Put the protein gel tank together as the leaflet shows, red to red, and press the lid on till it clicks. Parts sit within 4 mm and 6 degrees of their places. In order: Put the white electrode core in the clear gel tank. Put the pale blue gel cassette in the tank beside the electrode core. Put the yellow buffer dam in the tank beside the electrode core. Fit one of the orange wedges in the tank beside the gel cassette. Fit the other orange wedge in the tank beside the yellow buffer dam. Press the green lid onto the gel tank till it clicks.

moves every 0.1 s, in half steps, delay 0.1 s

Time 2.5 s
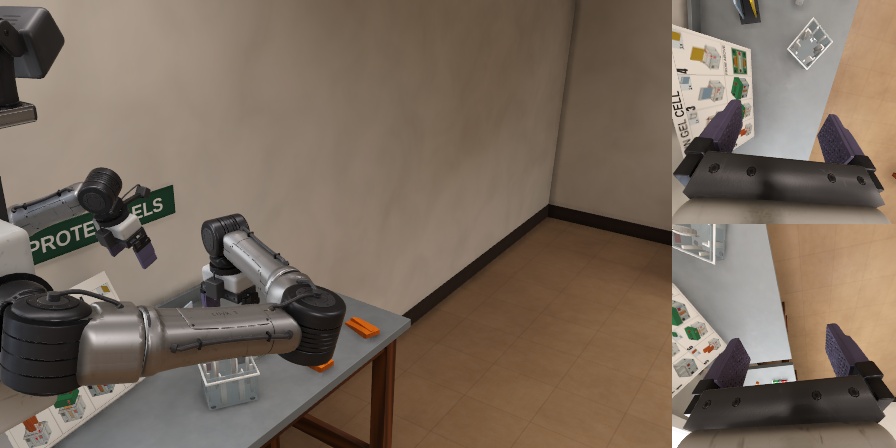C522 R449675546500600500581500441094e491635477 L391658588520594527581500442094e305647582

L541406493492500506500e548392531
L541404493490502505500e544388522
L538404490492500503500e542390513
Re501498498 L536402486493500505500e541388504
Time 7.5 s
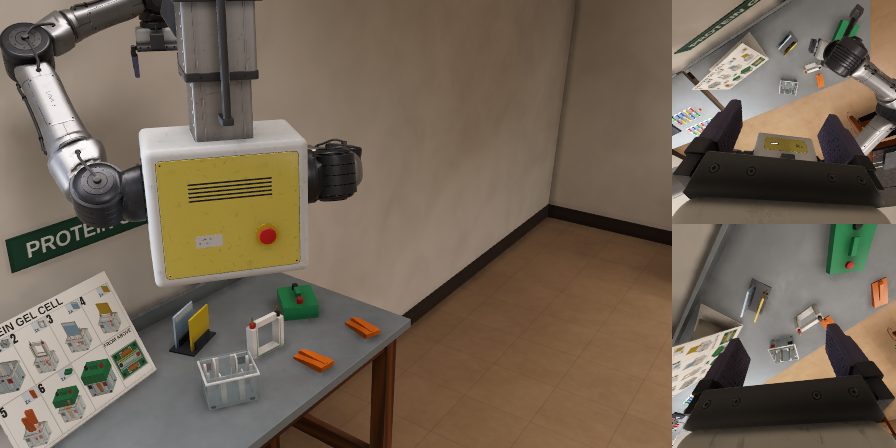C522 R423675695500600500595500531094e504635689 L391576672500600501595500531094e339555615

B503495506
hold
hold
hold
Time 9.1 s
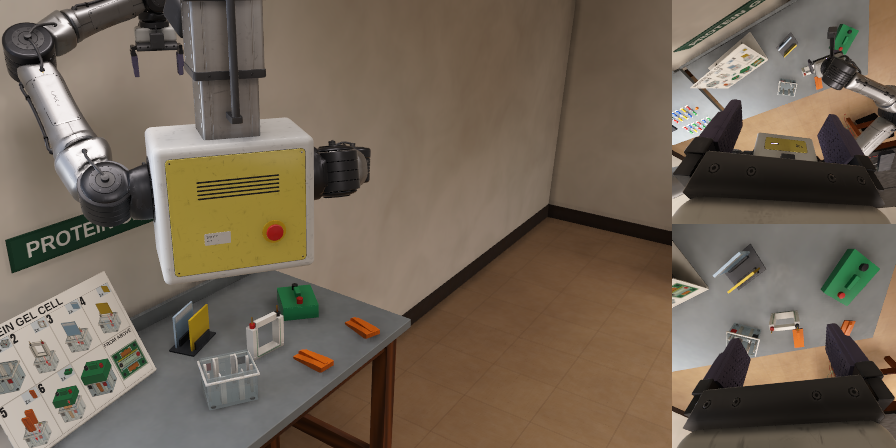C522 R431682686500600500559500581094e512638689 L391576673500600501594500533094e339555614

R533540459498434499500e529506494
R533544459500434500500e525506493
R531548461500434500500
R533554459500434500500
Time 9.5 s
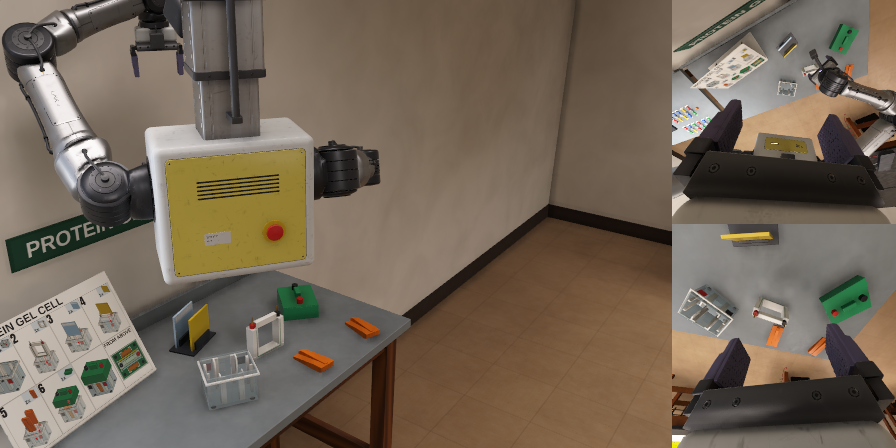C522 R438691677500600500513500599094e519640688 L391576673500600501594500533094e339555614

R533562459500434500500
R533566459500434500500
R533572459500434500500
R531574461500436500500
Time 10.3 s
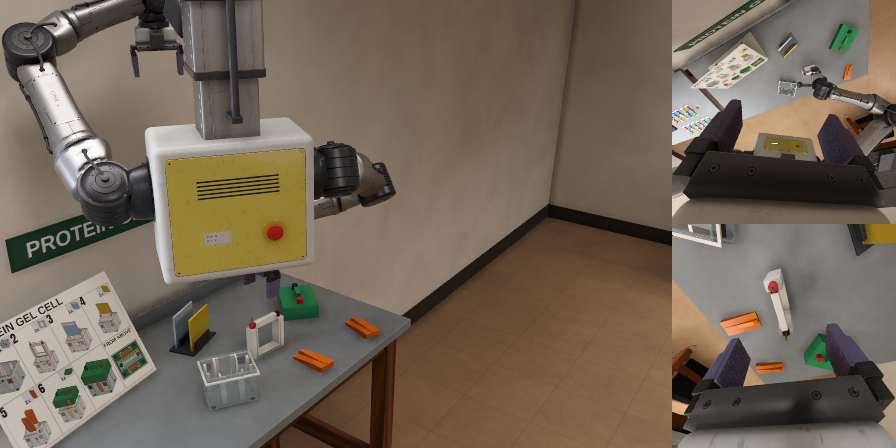C522 R451722660500600500427500568094e526651682 L391576673500600501594500533094e339555614

R501522498
hold
hold
hold
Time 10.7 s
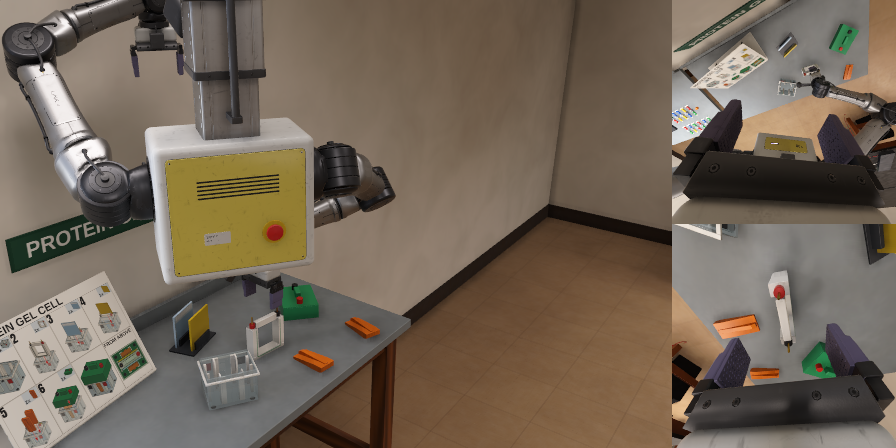C522 R452726660500600500425500566094e526652681 L391576673500600501594500533094e339555614

hold
R502516501500502500460
R502536504500502500460
R503550503500502500460
R503554503500502500500
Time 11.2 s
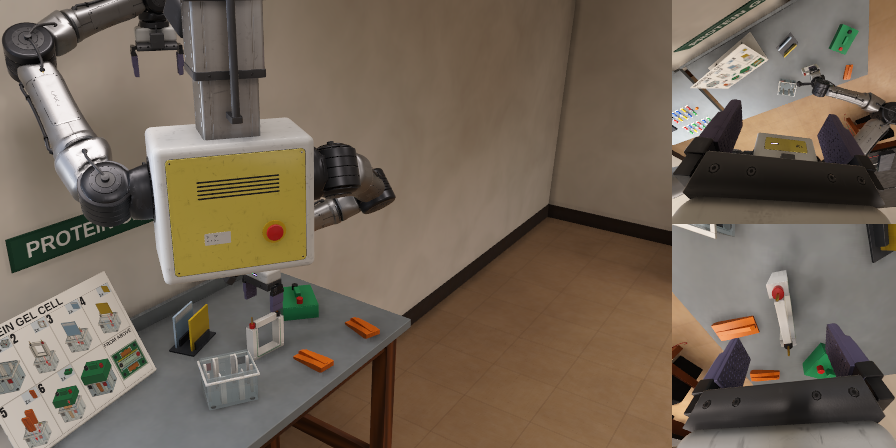C522 R452730660500600500426500567094e525654680 L391576673500600501594500533094e339555614

R503550503
R502542501500502500460
R500532500500502500460
R500524500500500500460
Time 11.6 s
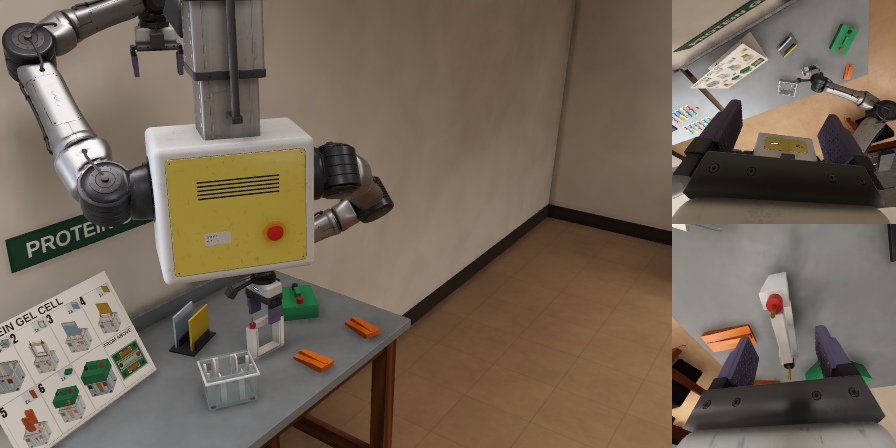C522 R452741661500600500427500568066e524659678 L391576673500600501594500533094e339555614

R500514500500500500460
R500508500500500500460
R500502500500500500461
hold
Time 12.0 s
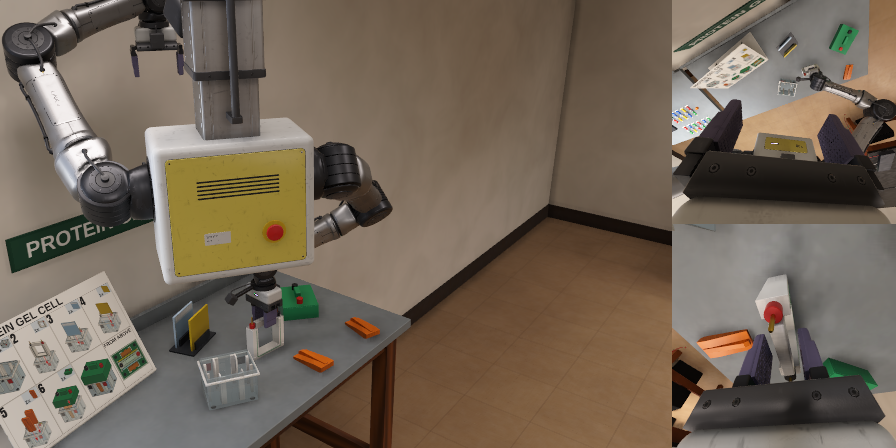C522 R452745661500600500427501568026e523661677 L391576673500600501594500533094e339555614

hold
hold
R500474500
R500448500
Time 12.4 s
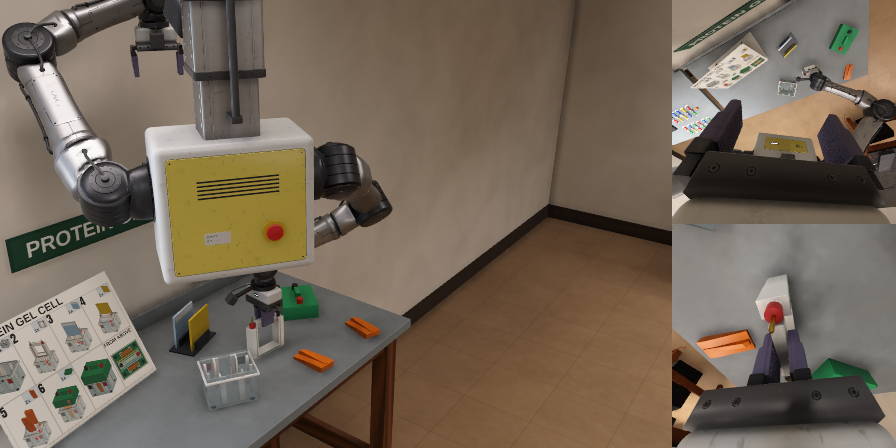C522 R452745661500600499427501568014e523661677 L391576673500600501594500533094e339555614

R498428493501502498500
R493420481501504498500e501468517
R485420463501508498500e488476516
R478426446501514498500
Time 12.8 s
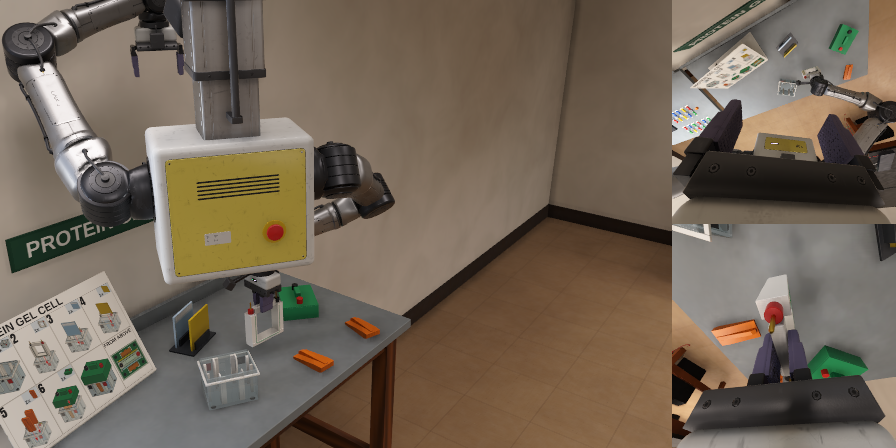C522 R451728658501600501429500570014e524654681 L391576673500600501594500533094e339555614

R471438427500518497500
R467450413501520496500
R464462405503522497500
R463472402503524497500
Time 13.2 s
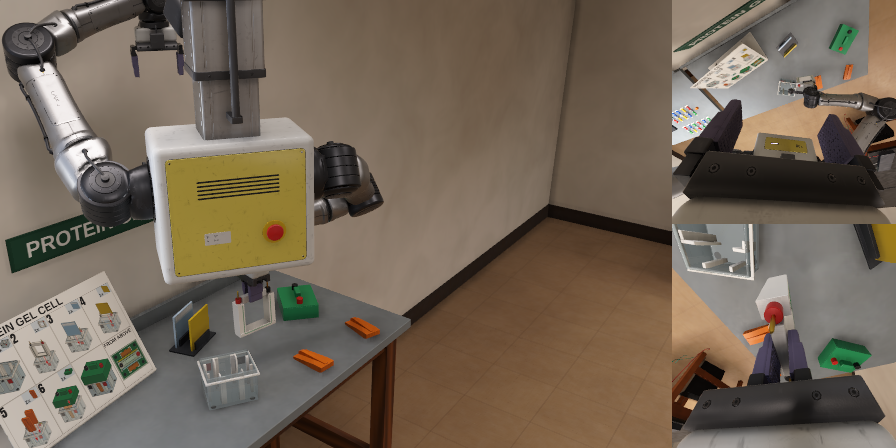C522 R446716644503600501437501578014e516657681 L391576673500600501594500533094e339555614

R462482401503526497500
R461492402503526497500
R462502406503522497500e402540463
R469510417503520497500e399510479
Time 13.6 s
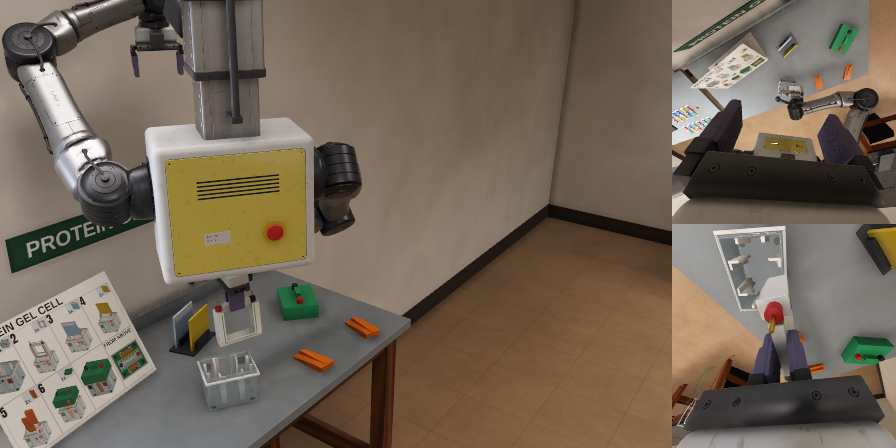C522 R437712622506600503453500588014e496670675 L391576673500600501594500533094e339555614

R481520449501514498500e427492492
R493528478e471496496
R500518494
R500506500
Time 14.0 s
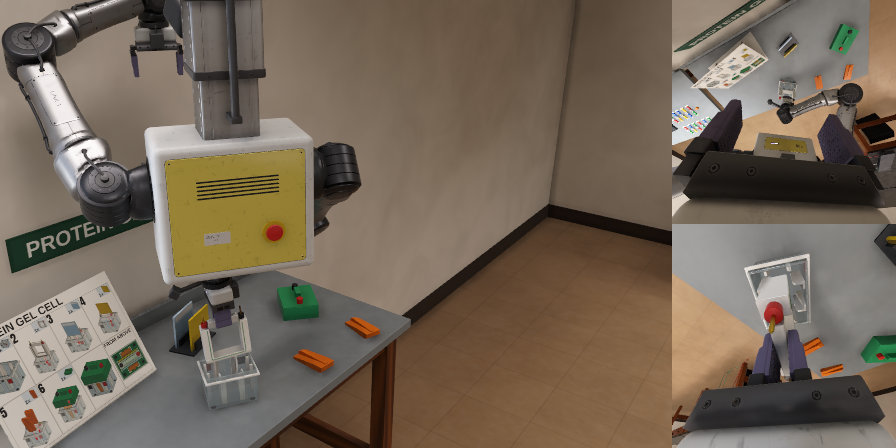C522 R433716610507600504462499593014e481671672 L391576673500600501594500533094e339555614

hold
hold
R500512503500502497500
R500522503
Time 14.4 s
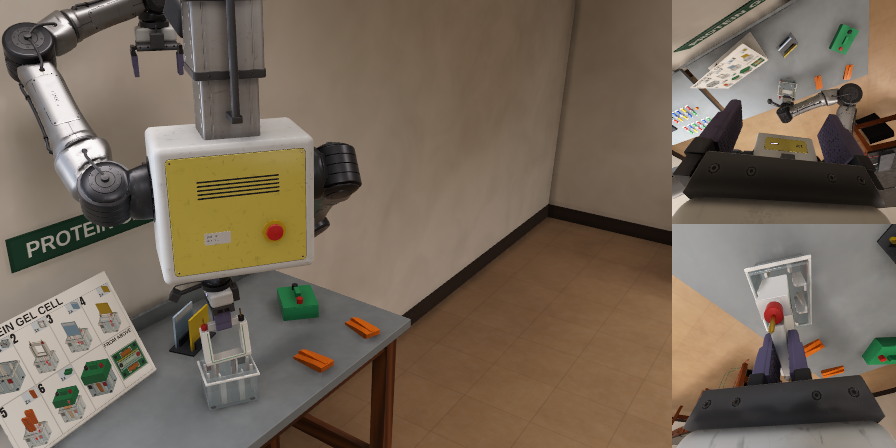C522 R433717610507600504462499593014e481671671 L391576673500600501594500533094e339555614

R499520502
R497514500
R493512499
R494510498
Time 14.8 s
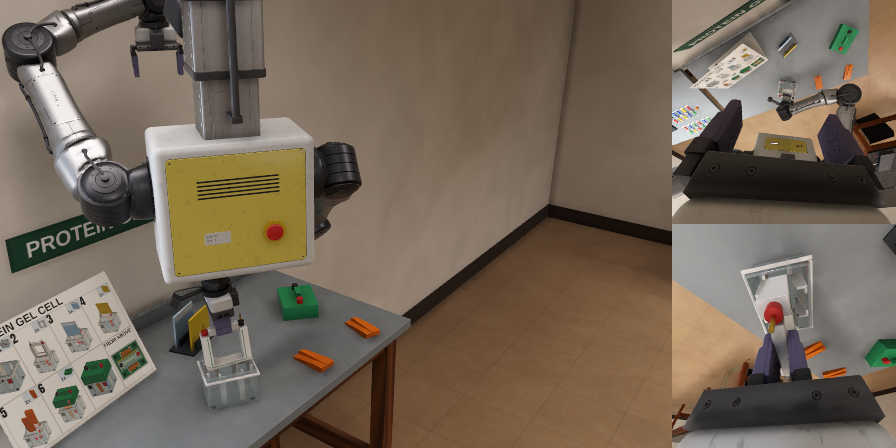C522 R432721610509600503463500593014e482673670 L391576673500600501594500533094e339555614

R498510499499500502500
R504512501498500506500
R510516504498502509500
R510522504498502509500
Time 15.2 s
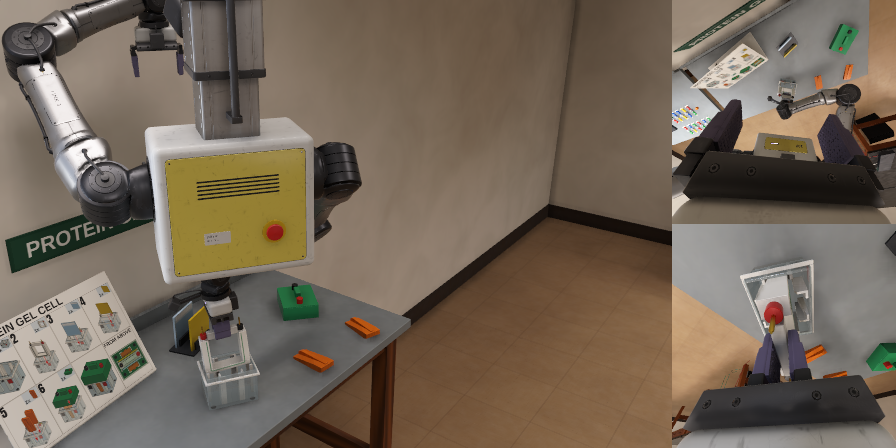C522 R432723610507600502463500593014e483673670 L391576673500600501594500533094e339555614

R510538504498500506500
R507554504
R501560498500500500500
R500556500
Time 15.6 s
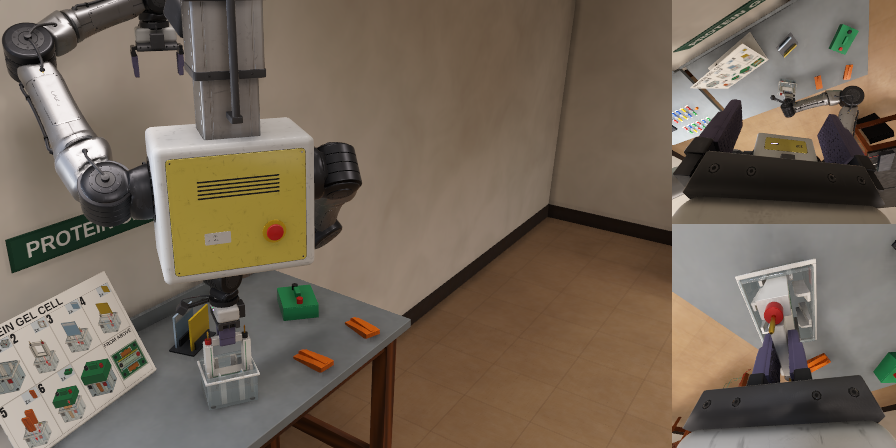C522 R434730611501600500463500593014e489675670 L391576673500600501594500533094e339555615

R502546501
R502534501
R500522500
R500514500
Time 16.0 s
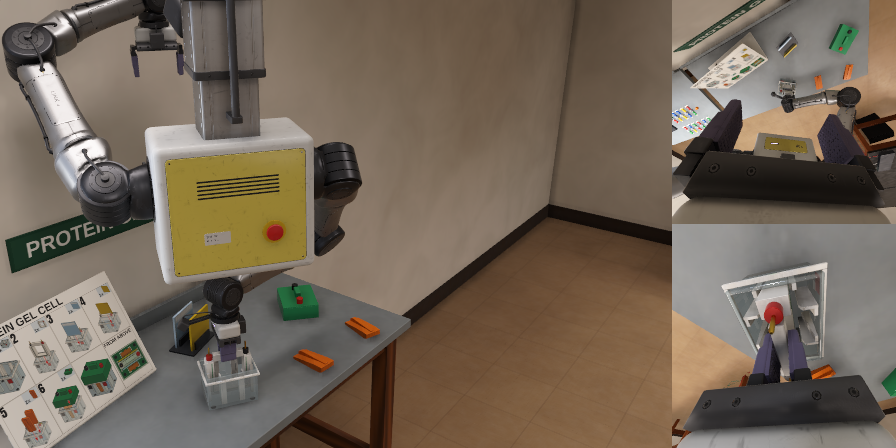C522 R434741611500600500464500593014e491678667 L391576673500600501594500533094e339555614

hold
hold
R500500500500500500500
hold
R500502500500500500513
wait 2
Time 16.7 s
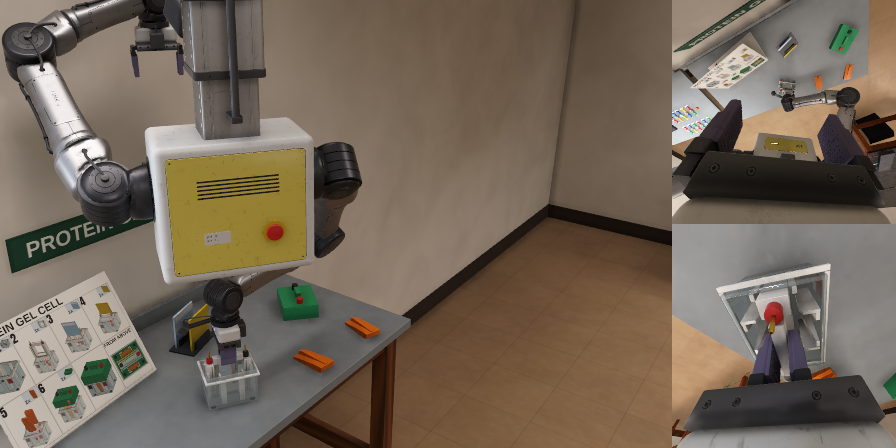C522 R434743611501600500464500593014e491679666 L391576673500600501594500533094e339555614

hold
hold
hold
R500496500
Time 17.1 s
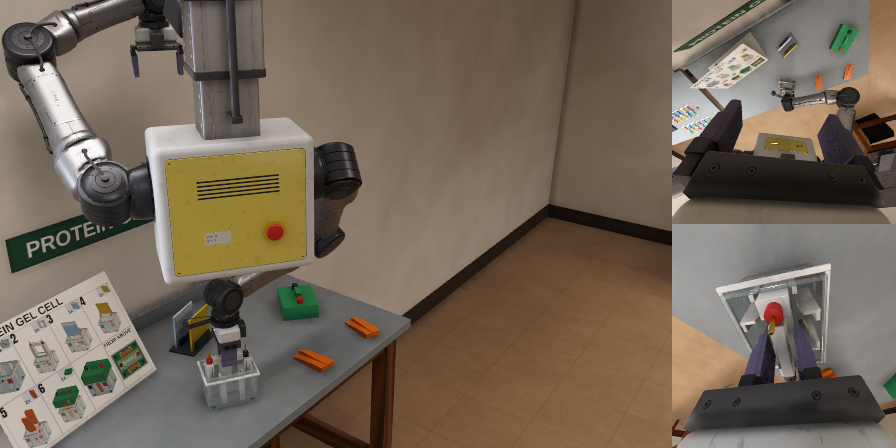C522 R434743611501600500464500593027e491679666 L391576673500600501594500533094e339555614

R500476500e494488510
R497454503500502500500
R488438514500510500500
R477432523500520500509
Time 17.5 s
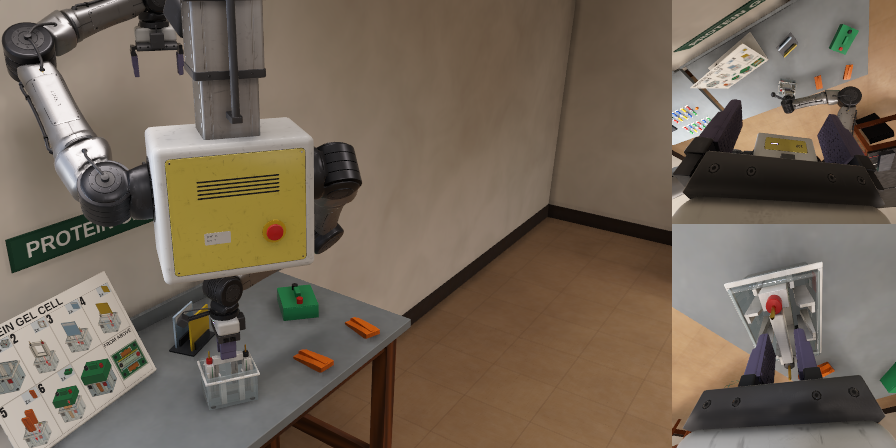C522 R433734612501600500467500594027e490676669 L391576673500600501594500533094e339555615

R458438545500536500500
R441448562500550500500
R433452571500556500500
R431454570502558501500e475484510
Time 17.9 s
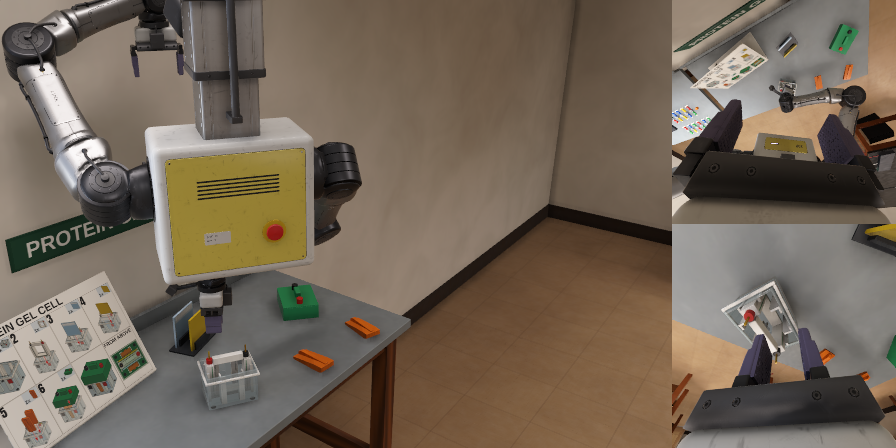C522 R421722624501600500500500600036e488673672 L391576673500600501594500533094e339555615

R433456571502560501500e472484508
R433458574500562500500e470488503
R435462571500566500500e472490499
R441470571502566501500
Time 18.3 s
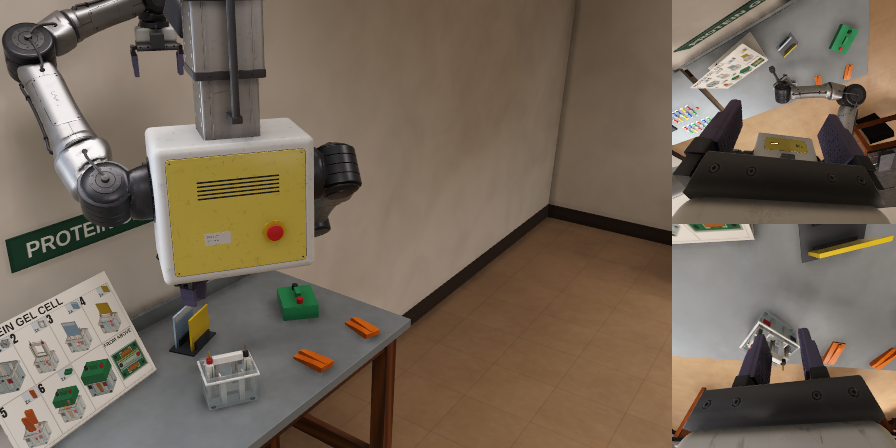C522 R407712640501600500546500589036e481670673 L391576673500600501594500533094e339555614

R448480569502566501500
R458490567500568500500
R466500560502568501500
R473508556502568501500
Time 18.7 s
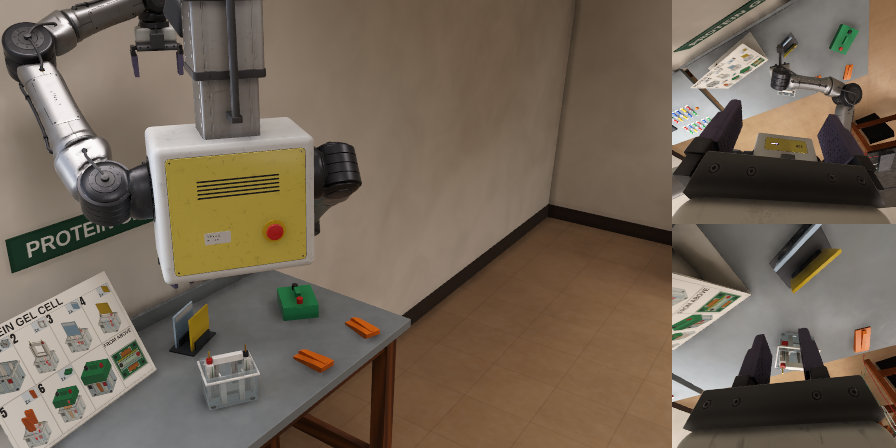C522 R398709653501600500580500559036e478669671 L391576673500600501594500533094e339555615

R480518554502566501500
R485524551502566501500e492510491
R489528549500566500500
R489534546500564500500
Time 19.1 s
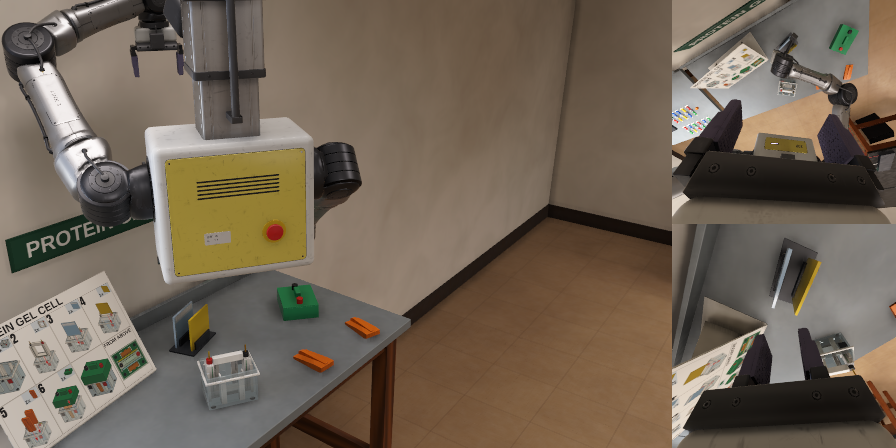C522 R394714666501600500600500506036e475673668 L391576673500600501594500533094e339555614

R490550539502554501500
R494562529502538501500
R497556516502520501500
R499542504
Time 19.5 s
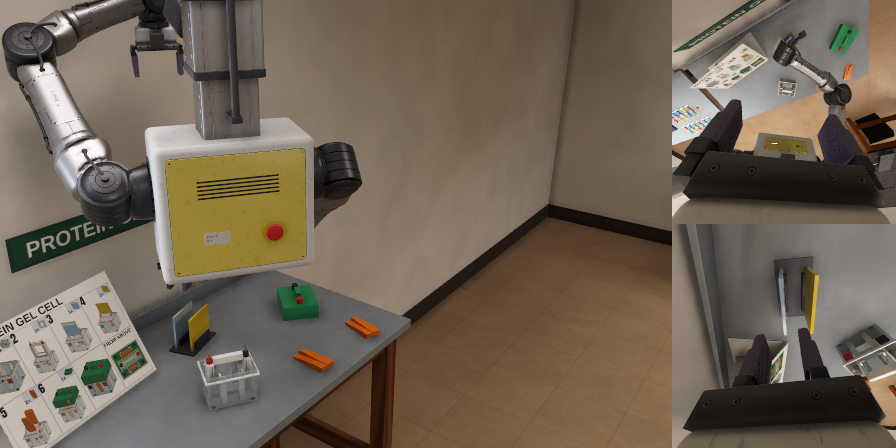C522 R392725673500600500597500476036e473676664 L391576673500600501594500533094e339555614

R498522499
hold
R500500500500500500500
hold
R500504500500500500495
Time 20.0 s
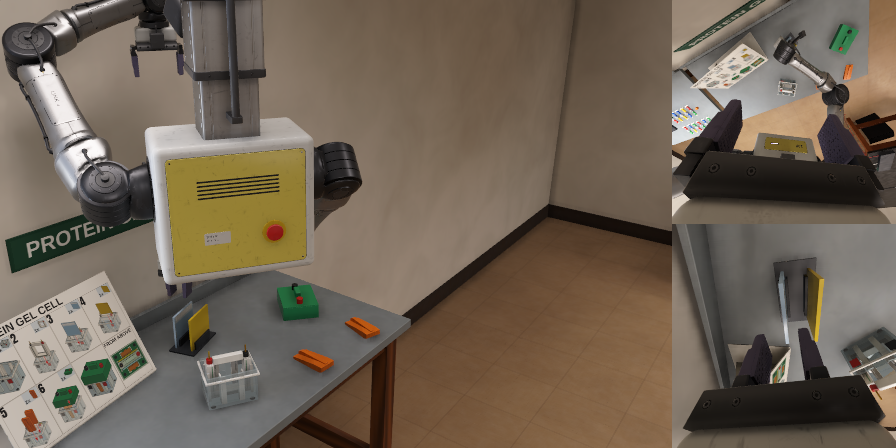C522 R392729673500600500597500475036e473678663 L391576673500600501594500533094e339555614

R503520503500506500500
R506540502500512500500
R506550502498512499500
R503550503500508500496e496508489
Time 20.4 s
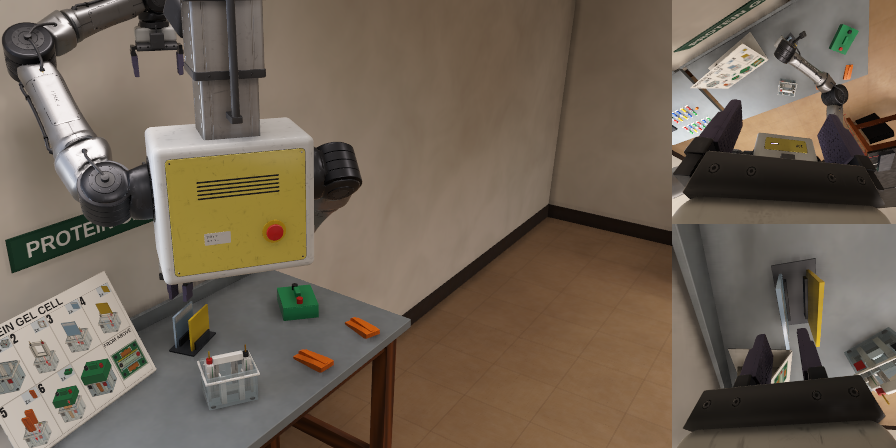C522 R393734673500600500596500471031e473679661 L391576673500600501594500533094e339555614

R502542501
R502532501500500500495
R500520500
R500506500500500500495
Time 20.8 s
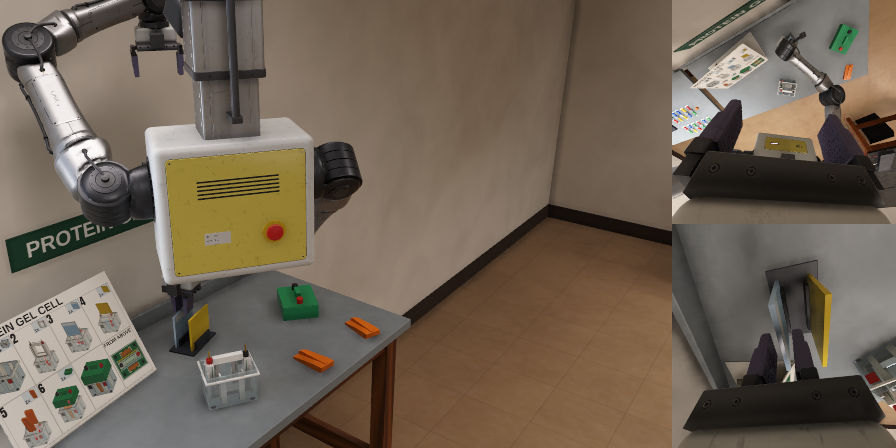C522 R393744673501600500595499468022e471681658 L391576673500600501594500533094e339555614

R500500500
R500500500500500500495
hold
R500500500500500500497
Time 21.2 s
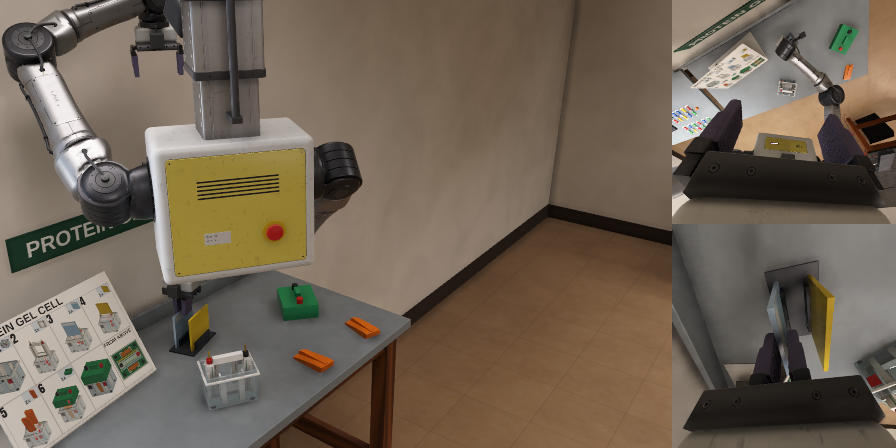C522 R393744673501600500595499468012e471681658 L391576673500600501594500533094e339555614

hold
R500500500500500500497
hold
R500496500
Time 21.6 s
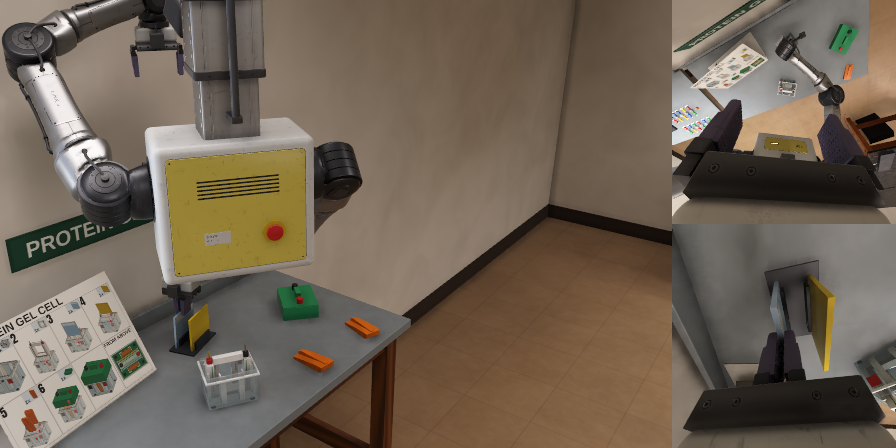C522 R393744673501600500595499468006e471681658 L391576673500600501594500533094e339555614

R500474500
R500450500
R501432498500498500505
R502422494500490500500
